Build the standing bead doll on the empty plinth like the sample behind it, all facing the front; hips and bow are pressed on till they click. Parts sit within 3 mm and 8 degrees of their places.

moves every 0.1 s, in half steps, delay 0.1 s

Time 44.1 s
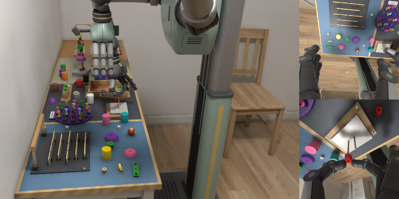C527 R474659574531593480546504589009t500485629i523591638m500512630r477591638e442563656 L465599506500600500485500599126t500576645i523426647m500426647r477426647e520511459

R502500502494494487500
hold
hold
hold
hold
R500500502500504498500
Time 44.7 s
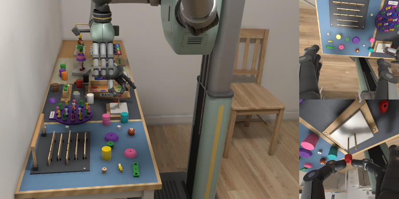C527 R474660574537590478544504590009t500485629i523591638m500512630r477591638e443565658 L465599506500600500485500599126t500576645i523426647m500426647r477426647e520511459

R500504500499514496500
R500508500497514495500
R502510502498508498500
R502510502
R502510502500500500500
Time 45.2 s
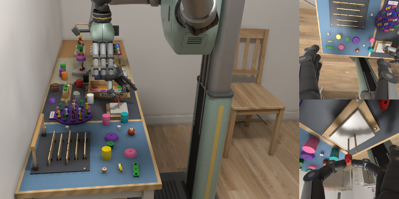C527 R474662574537589474551504586009t500485629i523591638m500512630r477591638e443568661 L465599506500600500485500599126t500576645i523426647m500426647r477426647e520511459

R502510502e499498494
R502510502e499498494
R500510502e500504498
R500510502
R502508502
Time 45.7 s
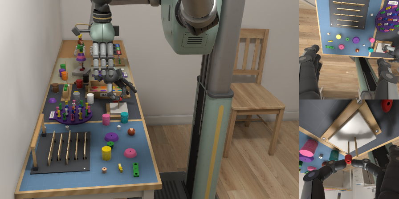C527 R474665574538589474551504586009t500485629i523591638m500512630r477591638e443569660 L465599506500600500485500599126t500576645i523426647m500426647r477426647e520510459

R502510502
R502510502
R502510502
R502510502
R502508502
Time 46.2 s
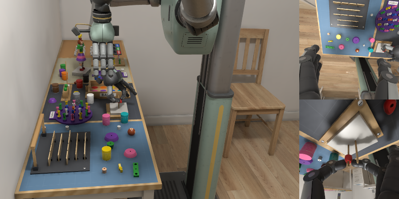C527 R474668574538589474551504586009t500485629i523591638m500512630r477591638e444570659 L465599506500600500485500599126t500576645i523426647m500426647r477426647e520510459

R502508502
R502510502
R502510502
R500510502
R500508502
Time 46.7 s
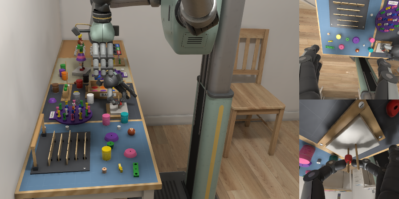C527 R474671574538589474551504586009t500485629i523591638m500512630r477591638e444572659 L465599506500600500485500599126t500576645i523426647m500426647r477426647e520510459

hold
hold
hold
Rt500501499m500498499
Rt500500499m500499500
Rt500499500m500501500
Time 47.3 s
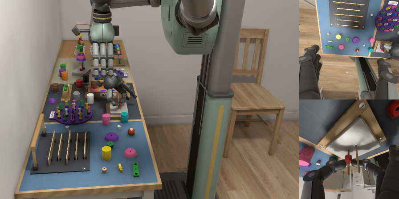C527 R474671574537589474551504586009t500485629i523591638m500512630r477591638e444573659 L465599506500600500485500599126t500576645i523426647m500426647r477426647e520510459

hold
Rt500498500m500502500
Rt500496500i500504497m500504500r500504497
Rt500493500i500508494m500508500r500508494
R504496503t500490501i500509493m500510500r500509493
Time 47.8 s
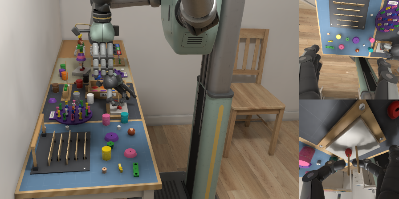C527 R474671574538589474551504586016t500482629i523594636m500516630r477594636e444573659 L465599506500600500485500599126t500576645i523426647m500426647r477426647e520510459

R504480503t500492501i500508494r500508494
R502462502i500505496r500505496
R499446506502504502500t500498500i500503497r500503497
R500444512503512505500r500501499
R497460524507526507500r500502498
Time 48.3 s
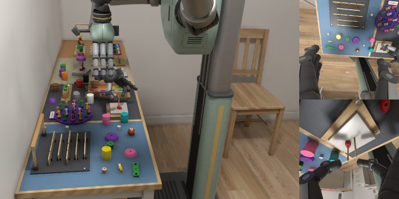C527 R474661575535590474554503584031t500475629i523600631m500524630r477600632e444566662 L465599506500600500485500599126t500576645i523426647m500426647r477426647e520510459

R495482536513540512500
R493502550518554515500i500502498
R490518557524566517500e504494515
R488530561530572514500i500502498
R486534559531574510500
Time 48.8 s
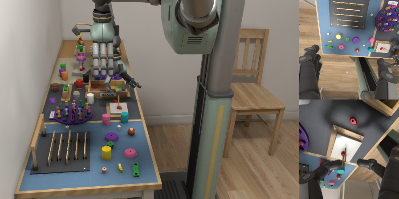C527 R470664590508598483592499538031t500475629i523597634m500524630r477600631e445565668 L465599506500600500485500599126t500576645i523426647m500426647r477426647e520510459

R487536553529568506500i500502498r500503497
R490532545526556504500i500503497
R491524535520542501500
R495516524512528500500i500505496
R498508514506514499500r500504497
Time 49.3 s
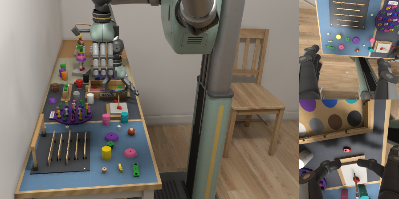C527 R467670600502600498600497499031t500475629i523595635m500524630r477600631e444568663 L465599506500600500485500599126t500576645i523426647m500426647r477426647e520510459

R501502504502504500500
Ri500504496r500503497
Ri500504497r500501499
R502502502
R500514500502502500500i500504496
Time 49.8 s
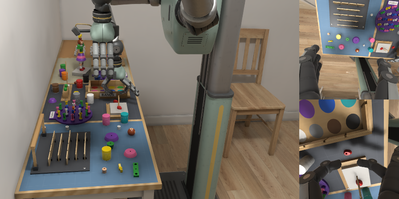C527 R467672600502600499600498497031t500475629i523601630m500524630r477603628e444569663 L465599506500600500485500599126t500576645i523426647m500426647r477426647e520510459

R500528500502504500500i500502498
R500540500500504500500
R502544500e503524494
R502536502
R502524502
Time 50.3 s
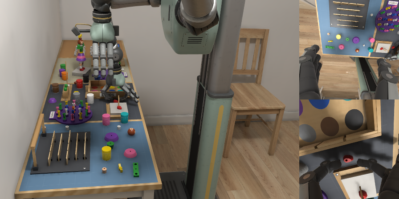C527 R467681600503600500600497494031t500475629i523603629m500524630r477603629e445574661 L465599506500600500485500599126t500576645i523426647m500426647r477426647e520510459

R502514500
hold
R502500500
hold
Rt500501500m500499500
Rt500504500m500495500
R500498500
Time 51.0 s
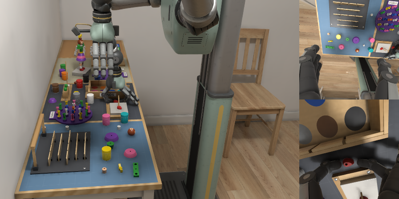C527 R467683600502600500600498494030t500476628i523603629m500523630r477603629e445576661 L465599506500600500485500599126t500576645i523426647m500426647r477426647e520510459

Rm500495500
Rt500503500m500496500
Rt500503500
hold
Rt500499500i500498502m500498499r500497502
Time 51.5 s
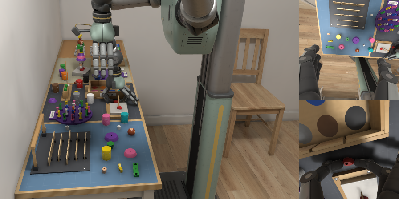C527 R467683600502600500600498494021t500480629i523603629m500518631r477603629e445576661 L465599506500600500485500599126t500576645i523426647m500426647r477426647e520510459

Ri500495505r500495504
Rt500500499i500494505m500496499r500494505
Ri500496504m500497499
Rt500502499r500496503
Rr500496503
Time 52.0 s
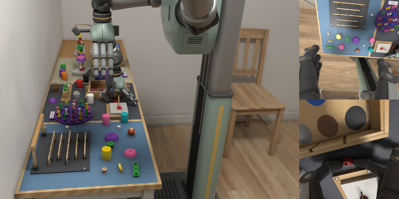C527 R467683600503600500600497494020t500479628i523597634m500516630r477597633e445576661 L465599506500600500485500599126t500576645i523426647m500426647r477426647e520510459

R504500503r500496503
R514500504
R525500505500502500500i500499501
R533500507
R539500507500504500500
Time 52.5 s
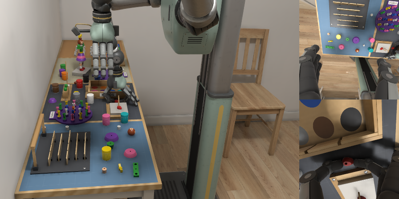C527 R471683600503600500600497493020t500479628i523597634m500516630r477594636e445577661 L465599506500600500485500599126t500576645i523426647m500426647r477426647e520510459

R541500508500506502500
R543500508500508502500
R541500508500510500500
R542500506500512500500
R542500506500514500500
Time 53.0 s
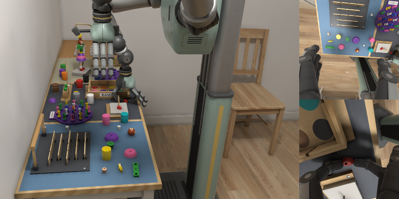C527 R481683602503600499599497486020t500479628i523596635m500516630r477593636e446581659 L465599506500600500485500599126t500576645i523426647m500426647r477426647e520510459

R539498507500514500500
R533498507500512500500
R524500505500510500500
R512500504500506500500
hold
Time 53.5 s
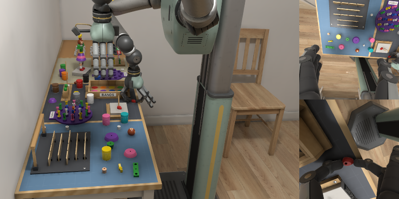C527 R489683603503600499597497475020t500479628i523596635m500516630r477593637e446584658 L465599506500600500485500599126t500576645i523426647m500426647r477426647e520510459

R502498500
hold
Rt500501500
R502500502500502500500m500499500
Rt500499500m500501500
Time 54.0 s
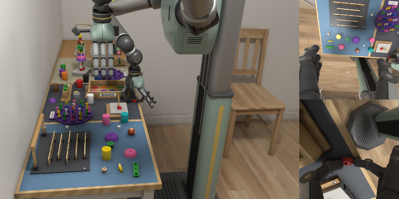C527 R489683603503600499597497475020t500479628i523596635m500516630r477593637e446584658 L465599506500600500485500599126t500576645i523426647m500426647r477426647e520510459

hold
Rt500498500m500501500
Rt500498500m500501500
Rt500496500m500503500
Rt500496500i500502498m500506500r500503498
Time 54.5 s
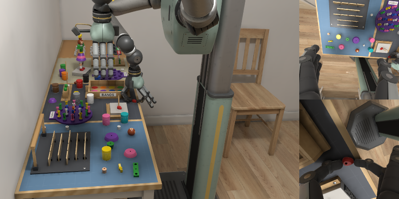C527 R489683603503600499596497474023t500477628i523596635m500518630r477593637e446584658 L465599506500600500485500599126t500576645i523426647m500426647r477426647e520510459

R502496500500498500500t500497500i500504497r500506495
R502482500500496500500i500505496r500507494e493480491
R502468502500490500500i500504497r500506495e491470489
R500466502500472500500t500500501i500504496r500505496
R500472502500454500500i500503497
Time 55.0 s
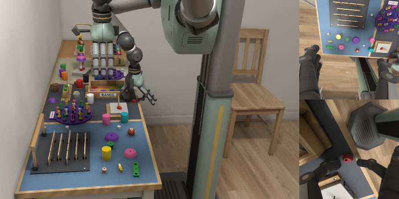C527 R490678603503600500598497480032t500474628i523600632m500523630r477600631e445579656 L465599506500600500485500599126t500576645i523426647m500426647r477426647e520510459

R500478502500438500500
R500482502500426500500
R502486502500420500500
R499488504500420500500
R499490504500418500500e493478489
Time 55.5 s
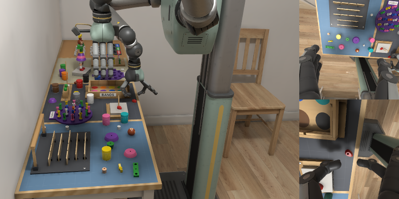C527 R489673603503600502586497551031t500474629i523599632m500524630r477603629e443574653 L465599506500600500485500599126t500576645i523426647m500426647r477426647e520510459

R500492502500420500500
R500492502500428500500
R501494504500438500500
R501496504498454500500
R502498502498472500500
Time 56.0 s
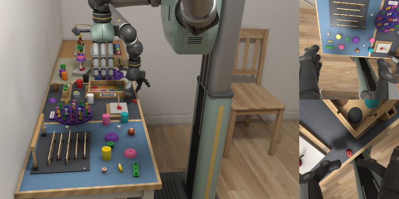C527 R489671604501600503543497590031t500474629i523599632m500524630r477603629e442570650 L465599506500600500485500599126t500576645i523426647m500426647r477426647e520510459

R502500502500486500500
hold
hold
R502514502t500502500m500498500
R503530505t500502499m500498499
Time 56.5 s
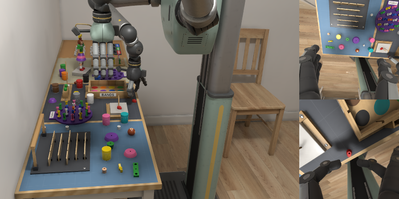C527 R489672604501600503534497594031t500474629i523599632m500524630r477603629e442571650 L465599506500600500485500599126t500576645i523426647m500426647r477426647e520510459

R503540505t500506498i500501499m500492497r500496503
R501542504498500502500t500503500i500504497m500498500r500500501
R502536502t500503499i500503498m500495499r500499501
R502526500t500499501i500504496m500502502r500502498
Rt500500501
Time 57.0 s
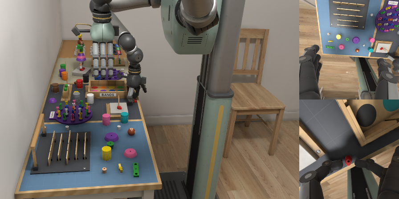C527 R489683604501600502534498594022t500479628i523601631m500518629r477601630e444579652 L465599506500600500485500599126t500576645i523426647m500426647r477426647e520510459

R502502502i500502498r500501499
Rt500499501i500504496
Ri500504496
Rt500501501i500503497m500498500
Rt500504501m500495500
hold
Rt500504500m500495500
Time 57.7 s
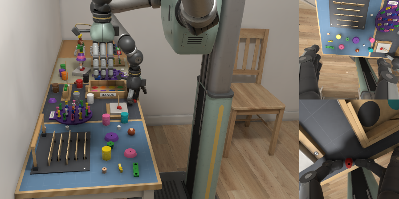C527 R489683604500600502534498594020t500480629i523599632m500518631r477602629e444579652 L465599506500600500485500599126t500576645i523426647m500426647r477426647e520510459

Rt500503500m500495500
Rt500503500
hold
Rt500499500i500503497m500498499r500499501
Rt500501499i500501500m500495497r500496503
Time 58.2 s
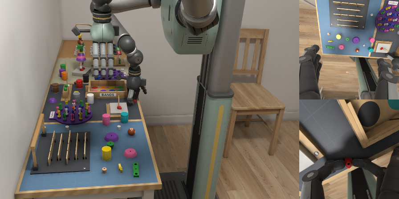C527 R489683604500600502534498594013t500483629i523599632m500513631r477602629e444579652 L465599506500600500485500599126t500576645i523426647m500426647r477426647e520510459

Ri500496503m500494496r500494505
Rt500503499i500494505m500494497r500494505
Ri500494505r500494505
Ri500494505m500495499r500494505
Rt500504499i500493505r500493505
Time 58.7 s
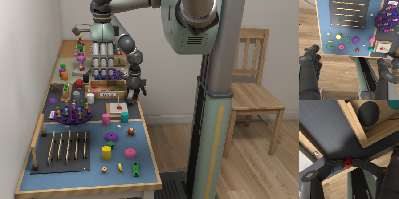C527 R489683604501600502534498594011t500483628i523596635m500512630r477594636e444579652 L465599506500600500485500599126t500576645i523426647m500426647r477426647e520510459

Ri500493505r500493504
R502498500i500493505m500494498r500493504
R506484497498494500500r500493504e495482491
R515466492498482500500t500504498m500494497r500493504e493474477
R525448481498462502500i500495503m500495497r500493504
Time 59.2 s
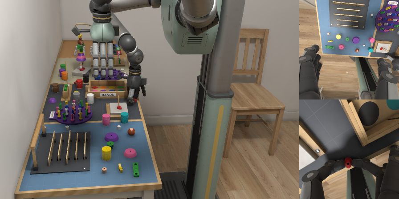C527 R491678603500600502524498597011t500483629i523590639m500512631r477583642e443576649 L465599506500600500485500599126t500576645i523426647m500426647r477426647e520510459

R527436467498442502500t500502499i500498501m500497499r500497502
R510430457498428502500i500501499r500503498
R487430450498420502500i500501499r500506496
R453438443498418500500r500507496
R427452442498422500500t500503499m500496498
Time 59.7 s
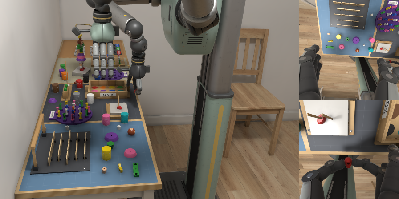C527 R489662591499600500462500593012t500483629i523589639m500512631r477586641e442561637 L465599505500600500485500599126t500576645i523426647m500426647r477426647e520510459

R418470448496434499500i500498501m500495497r500501500e499456522
R427490460496448497500t500503498i500497502r500497502e499470520
R449508475498468500500t500504498i500495503m500494497r500495503e498494512
R473520488500484500500i500494503r500495503 Le498500502
R490516497500492500500r500495503
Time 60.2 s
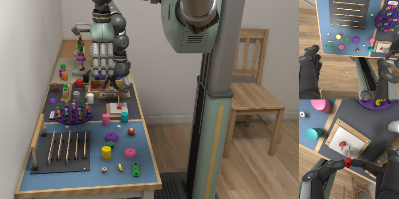C527 R472660581500600498428502570011t500483629i523585642m500512631r477585642e441556640 L465599506500600500485500599126t500576645i523426647m500426647r477426647e520510459

Rt500503499m500496498
R502496502498500502500t500502499i500502499m500497499r500501499
Ri500505497r500505497
Ri500507496r500507496
R502500502r500506496
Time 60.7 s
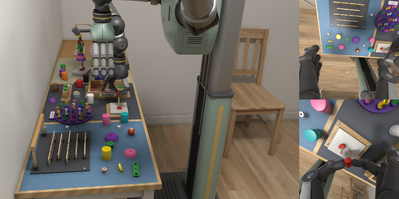C527 R472661581500600497427502568012t500483629i523587640m500512631r477587641e441557640 L465599506500600500485500599126t500576645i523426647m500426647r477426647e520510459

R500504502496500499500
R500508502494498499500i500503498r500503498
R501508504
R504508503498500500500
R502506500
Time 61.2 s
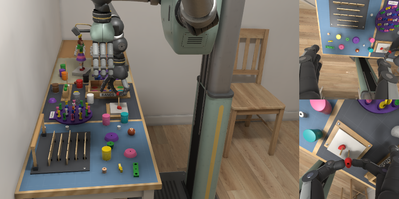C527 R471663581500600494427504568012t500483629i523590638m500512631r477591638e441559643 L465599506500600500485500599126t500576645i523426647m500426647r477426647e520510459

R502506500
R502506502
R502506502
hold
Rm500496498
